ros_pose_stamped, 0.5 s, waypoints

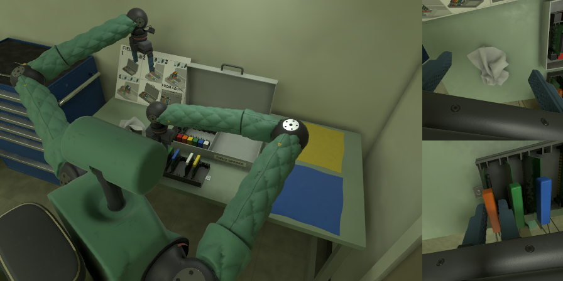R 425 322 942, 0 0 -100, 41 -91 0, 18. L 605 650 1160, 0 0 -100, 0 -100 0, 110. Base. Camera -92 -423 1835, 55 49 -68, 69 -72 3
right_pose: {position: {x: 0.4249, y: 0.3215, z: 0.9418}, orientation: {x: -0.978, y: -0.211, z: -0.001, w: 0.000}}
right_gripper: {position: 0.0179}
left_pose: {position: {x: 0.6052, y: 0.6504, z: 1.1604}, orientation: {x: 1.000, y: 0.000, z: -0.001, w: 0.000}}
left_gripper: {position: 0.1100}
base: {forward: 0.0000, left: 0.0000, turn_left: 0.000}

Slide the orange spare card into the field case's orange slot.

right_pose: {position: {x: 0.4248, y: 0.3215, z: 0.9398}, orientation: {x: -0.978, y: -0.211, z: -0.001, w: 0.001}}
left_pose: {position: {x: 0.6050, y: 0.6504, z: 1.1605}, orientation: {x: 1.000, y: 0.000, z: 0.000, w: 0.000}}
